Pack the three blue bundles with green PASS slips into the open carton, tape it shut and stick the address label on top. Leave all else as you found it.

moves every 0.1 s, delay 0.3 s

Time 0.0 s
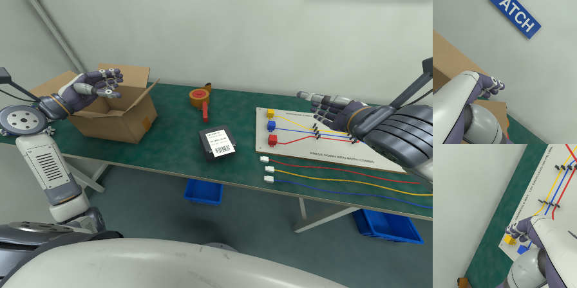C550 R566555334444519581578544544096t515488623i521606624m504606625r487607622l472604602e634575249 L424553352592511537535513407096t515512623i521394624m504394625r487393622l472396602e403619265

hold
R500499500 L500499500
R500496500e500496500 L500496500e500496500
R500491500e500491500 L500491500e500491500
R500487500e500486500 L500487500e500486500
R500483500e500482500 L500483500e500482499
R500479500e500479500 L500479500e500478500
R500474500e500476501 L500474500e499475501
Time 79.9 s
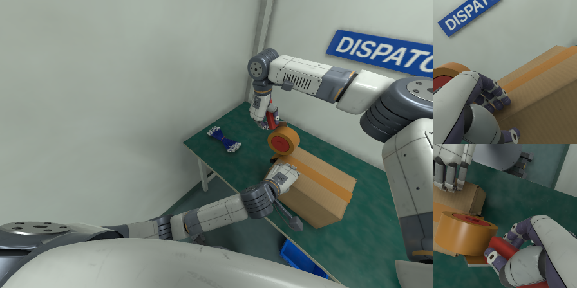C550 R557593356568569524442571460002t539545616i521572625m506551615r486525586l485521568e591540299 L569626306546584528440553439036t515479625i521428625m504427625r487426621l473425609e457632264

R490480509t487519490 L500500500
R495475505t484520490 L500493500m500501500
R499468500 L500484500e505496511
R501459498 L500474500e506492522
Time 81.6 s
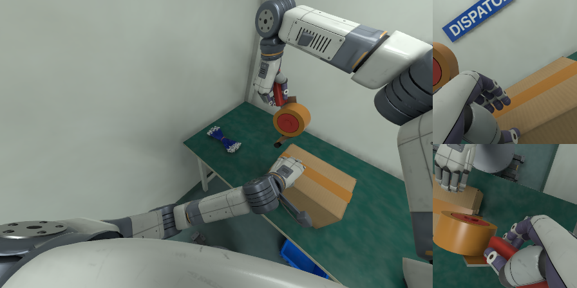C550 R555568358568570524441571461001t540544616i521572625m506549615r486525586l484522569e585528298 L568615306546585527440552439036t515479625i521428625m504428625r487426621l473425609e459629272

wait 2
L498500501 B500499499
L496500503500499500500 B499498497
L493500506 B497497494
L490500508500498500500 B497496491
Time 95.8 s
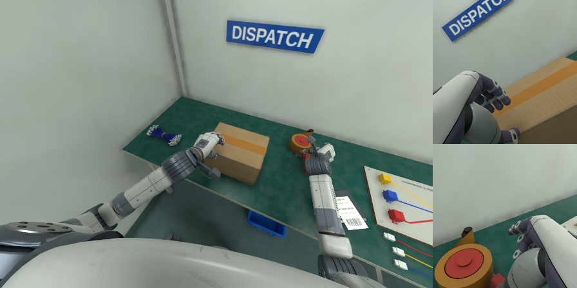C550 R622640358507570571594471519067t515490624i515601625m506544574r490540567l479538562e585629238 L503615337534585540465551422036t515479625i521428625m504428625r487426621l473425609e408621267

R504482439508485476500t500512500i500489500
R504485436505483477500t500512500i500489500e514486419
R505487436502483480500t500511500i500490500e513478422
R506489436499483483500t500510500i500494500e512471427
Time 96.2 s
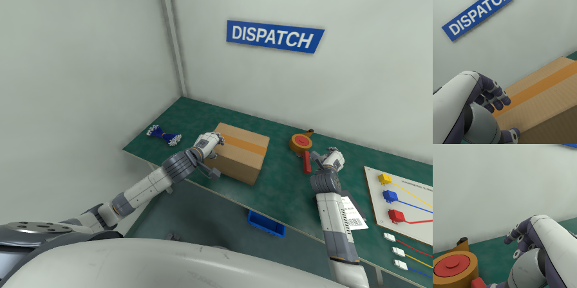C550 R624634341513560579580447528041t515507624i515582626m506544574r490540566l478539560e588629215 L503615337534585540465551422036t515479625i521428625m504428625r487426621l473425609e408621267

R506488436497484485500t500502500i500495499e507467431
R506488436496486487500t501514498i502482496m500500498r500501498l501501498
R505488436497487489500t500501500i500497500m500500501r500501500l501500500
R504490436498487489500t501514497i501488497m500500499r500500498l500500499
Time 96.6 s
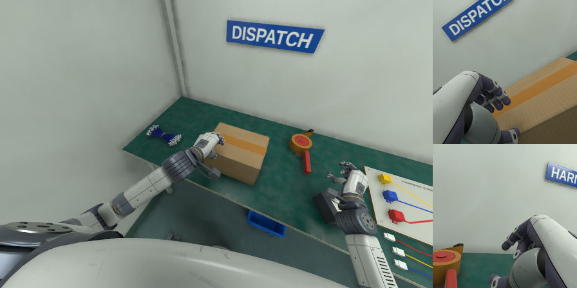C550 R626629316509558581557430543024t515519625i515572626m506544574r490540566l478539560e593619186 L503615337534585540465551422036t515479625i521428625m504428625r487426621l473425609e408621267

R504495436500487489500t500497501i499509502m500500501r500500501l500500501e455489463
R504500435501487488500i499508501e449498475
R504509436504486488500t499493501m500500501r500500501e451505489
R503521439506484486500e462511501
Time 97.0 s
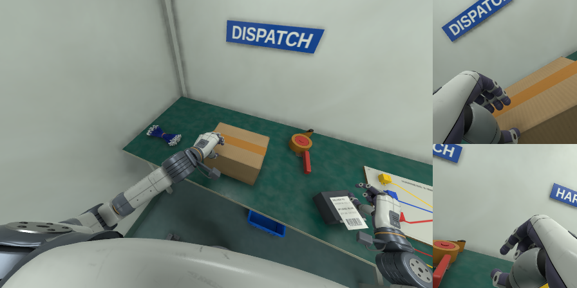C550 R627625292504559580537424554010t516528623i516562624m506544573r490540565l479539559e584610166 L503615337534585540465551422036t515479625i521428625m504428625r487426621l473425609e408621268

R503534446508483486500e479515512
R503546456510482485500e498519520
R502544470510485488500e509517521
R501527486
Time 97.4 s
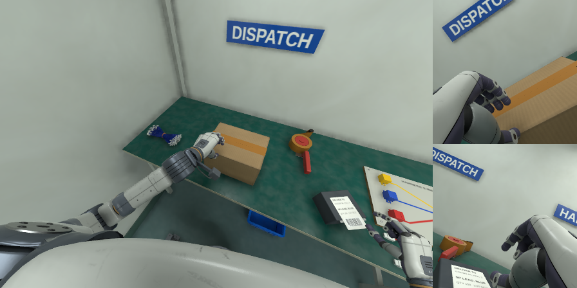C550 R629631268498554584512417554021t515522624i515572625m506544574r490540566l479539559e569612164 L503615337534585541465551422036t515479625i521428625m504428625r487426621l473425609e408621268

R501510497502497498500
hold
hold
hold
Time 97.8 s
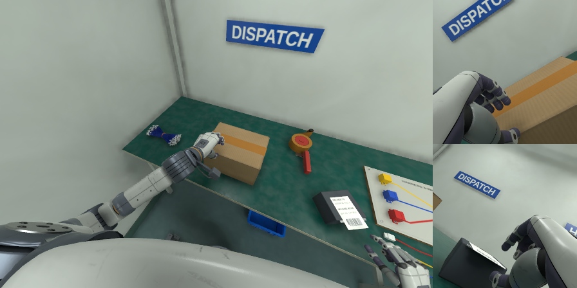C550 R629642260492547588496412547021t515521624i515572625m506544574r490540566l479539559e570617169 L503615337534585540465551422036t515479625i521428625m504428625r487426621l473425609e408621268

R500500501
R500500504t500505500i500495500
R499501509
R499502515i500495500
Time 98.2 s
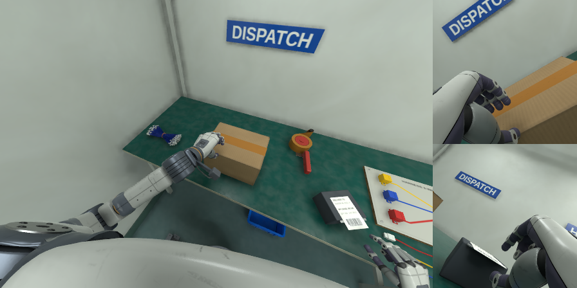C550 R629642260492547588496412547021t515521624i515572625m506544574r490540566l479539559e571617169 L503615337534585541465551422036t515479625i521428625m504428625r487426621l473425609e408621268

R498503519t500504500i500495500
R499503520i500495500
R499502519t500503500i500495500
R499502515t500504500i500495500
